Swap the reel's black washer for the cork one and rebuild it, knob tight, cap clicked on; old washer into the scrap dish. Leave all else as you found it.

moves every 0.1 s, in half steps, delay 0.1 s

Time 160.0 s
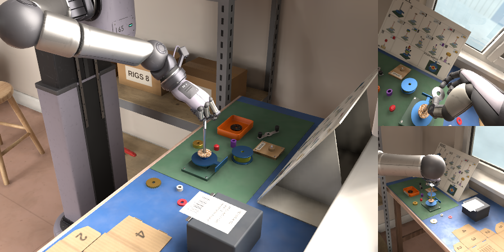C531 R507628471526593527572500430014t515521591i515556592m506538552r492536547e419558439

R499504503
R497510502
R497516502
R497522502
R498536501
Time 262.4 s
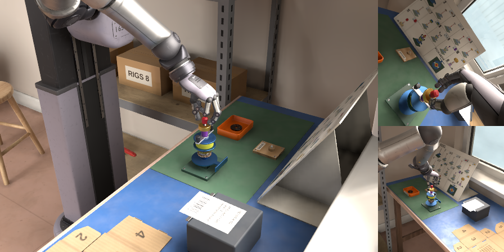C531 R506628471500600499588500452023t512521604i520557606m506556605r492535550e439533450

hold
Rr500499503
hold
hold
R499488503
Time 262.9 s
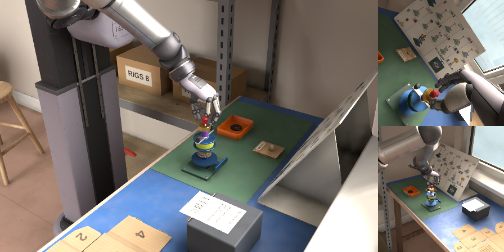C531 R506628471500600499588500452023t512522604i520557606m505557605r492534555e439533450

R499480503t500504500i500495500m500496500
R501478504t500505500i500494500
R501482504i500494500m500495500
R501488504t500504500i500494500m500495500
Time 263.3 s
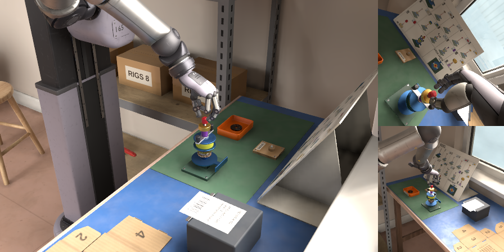C531 R506625471500600499588500452015t512525604i520553606m505554605r492534555e438532451

Rt500504500i500494500m500495500
Rt500504500i500493499m500495500
Rt500504500i500493499m500495500
R501504502t500504500m500495500
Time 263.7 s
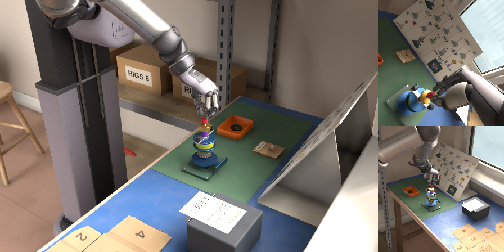C531 R506624471500600499588500452005t512529604i520545605m505548605r492534555e438531452

R501512502t500504500m500495500
R501518502t500505500m500496500
R499520503t500505500
R498524504503498501500t502519492i497492497m499492496r500500499
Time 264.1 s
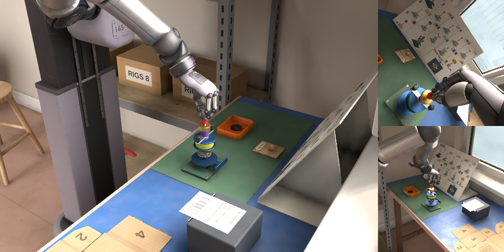C531 R506625471500600499588499452000t512533605i520542605m505543605r492534555e438531451

R498528504t503521490i497490496m499491495r500500498
R499530503t502515494i498494498m500494497
Rt502507497i498496498m501499499r500500498
Rt502504499i498498499m502500501
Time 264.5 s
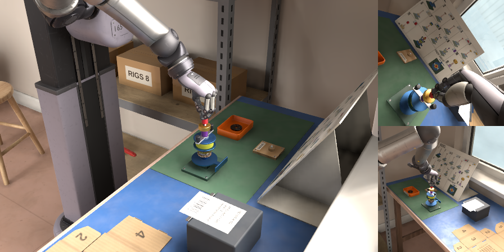C531 R506626472501600500588499453000t511537603i521541605m504539603r492534554e439532451

hold
hold
hold
R503506501t501508497i498495498m500501501
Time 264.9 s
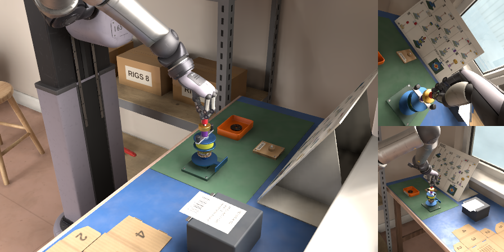C531 R506626471501600500588499453000t513535604i521542605m505538602r492534553e439533451

R500488500e490490502
R492462496t501510496i498493497m500499500e469472507
R480434492m500499499e442456511
R458410485t500499500i500504501m501506501e411446515
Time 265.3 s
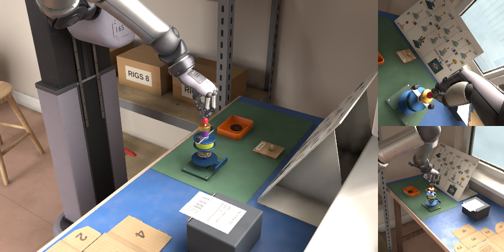C531 R506624471500600500588500452000t513537603i520541605m505540604r492534553e437531451

R440400481t500480502i501520503m501523503r500500502e384446519
R430398476498502501500t500468501i500531501m501529502r500500503e368454523
R431404477t500469500i500527499m500529500e360478519
R443418484500500500500i498518498e376506508
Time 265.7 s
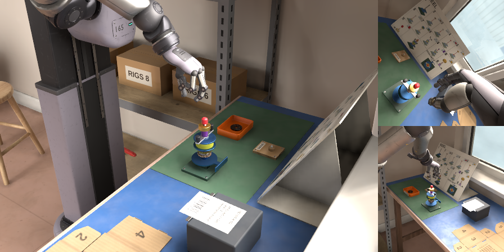C531 R496608467500600500588500452034t513516605i521563607m506563607r492534555e420522454

R459434490t499492499e403526497
R478458496e442524494
Re473514497
hold
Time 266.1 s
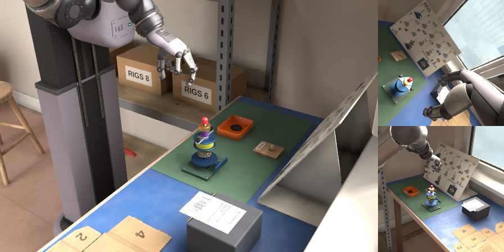C531 R489598465501600500588499452059t512504604i520575605m506576605r492534555e403524454

hold
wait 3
R500500500
R502500499
hold
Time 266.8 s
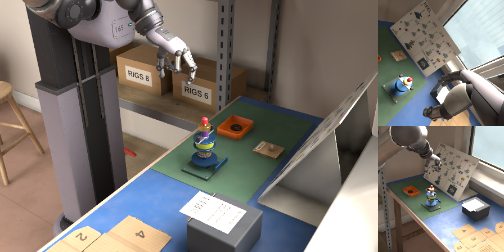C531 R489597465500600500588500452059t512503604i519575605m506576605r492534555e402525454

hold
hold
hold
hold
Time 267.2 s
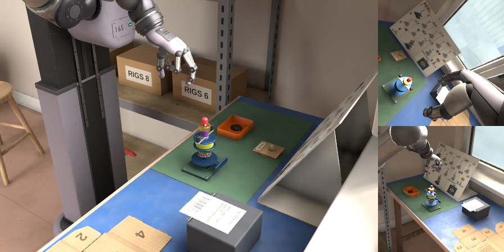C531 R489597464500600500588500452059t512503604i519575605m506576605r492534555e402525454

hold
hold
hold
hold
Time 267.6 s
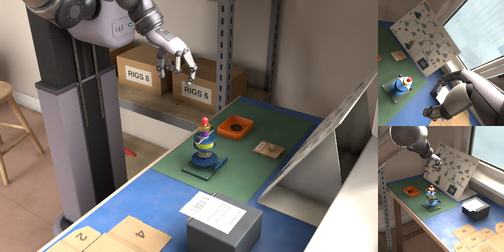C531 R489597464500600500588500452059t512503604i519575605m506576605r492534555e402525454

done
